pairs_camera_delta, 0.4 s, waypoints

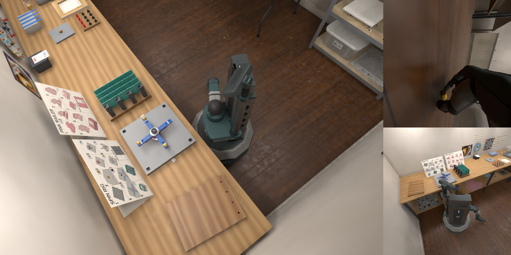R 238 -456 2498, 58 -24 78, -72 -60 35, 16, tips 15 25 124, 15 69 125, 6 43 75. Base. Camera 2100, -8 -42 -90

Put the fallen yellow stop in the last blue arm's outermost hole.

position x=+0 y=+0 z=+0 grip=-8 thumb thumb_x=+0 thumb_y=+6 thumb_z=+0 index index_x=+0 index_y=-7 index_z=+0 middle middle_x=+0 middle_y=+0 middle_z=+0 | base forward=+0 left=+0 turn_left=+0.0
